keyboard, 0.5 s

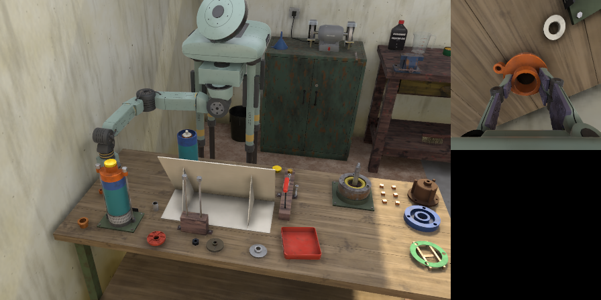R -523 1091 1461, 0 100 0, -67 0 -74, 48. Base. Camera 1142, 0 53 85, 100 0 0

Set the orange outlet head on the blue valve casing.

> d7 r30 w2 e2 x10
